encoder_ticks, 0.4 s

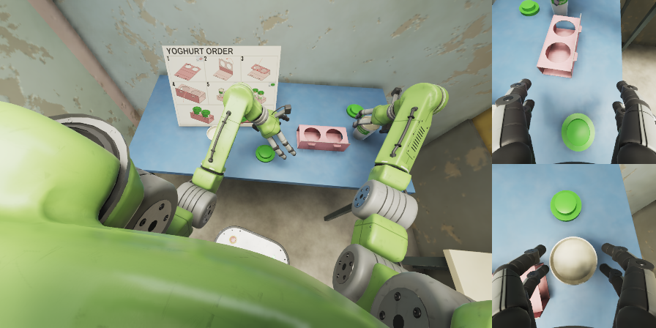R joints 8 18 50 41 38 -102 107, 704 -261 81, 42 5 -91, 11 -99 0, 85, tips 18 -50 147, 18 51 147, -18 50 147, -18 -51 147. L joints -3 -25 69 73 74 -116 76, 508 32 101, 27 -59 -77, -91 -41 0, 126, tips 19 73 147, 18 -74 147, -18 -74 147, -18 74 147. Torso joints 631. Base. Camera 92 22 676, 41 16 -90, 37 -93 0
2143,2253,2614,2515,2478,891,3271,85,18,-50,147,18,51,147,-18,50,147,-18,-51,147,2016,1762,2833,2881,2888,725,2912,126,19,73,147,18,-74,147,-18,-74,147,-18,74,147,631,0,0,2048

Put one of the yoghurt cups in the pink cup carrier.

2143,2252,2614,2516,2478,891,3271,62,18,-38,147,18,39,147,-18,39,147,-18,-38,147,2016,1762,2833,2882,2888,725,2912,126,19,74,147,18,-74,147,-18,-73,147,-18,74,147,631,0,0,2048
